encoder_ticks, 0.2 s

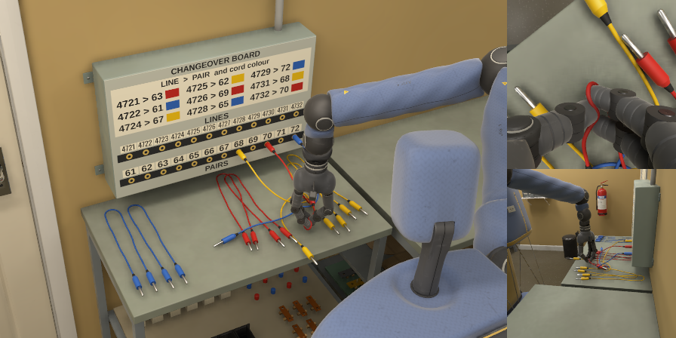R joints 114 42 -122 111 -70 10 105, 726 -265 39, 1 -2 -100, 64 77 -1, 0, tips 0 -4 175, 15 4 178, -15 11 177. Torso joints 596. Base. Camera -484 616 1312, 69 -40 -60, -48 -88 3
3340,2523,662,3307,1250,2156,3247,0,0,-4,175,15,4,178,-15,11,177,596,0,0,2048

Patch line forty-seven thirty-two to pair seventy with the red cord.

3330,2515,662,3315,1258,2147,3223,0,0,11,167,15,-11,171,-15,0,172,596,0,0,2048
